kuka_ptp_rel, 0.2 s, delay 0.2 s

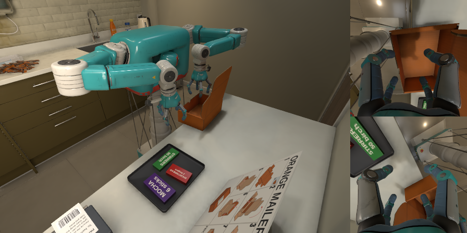R joints 76 74 -71 126 99 -77 -42, 364 -240 938, -5 16 -99, -30 94 17, 85, tips 0 -49 123, 49 0 124, 0 49 123, -50 0 123. L joints 89 32 -77 121 -93 86 152, 308 39 923, 2 -1 -100, 70 71 1, 80, tips 0 49 123, 45 0 123, 0 -44 123, -45 0 123. Torso joints 418. Base. Camera 795 -690 1377, -55 60 -58, 75 66 -3

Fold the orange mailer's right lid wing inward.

R: PTP_REL {A1 -0.03, A2 0.02, A3 -0.02, A4 -0.06, A5 0.01, A6 0.02, A7 -0.09}
R: GRIP(85.0)
L: PTP_REL {A1 0.09, A2 -0.28, A3 -0.07, A4 -1.24, A5 0.17, A6 0.21, A7 0.35}
L: GRIP(85.1)
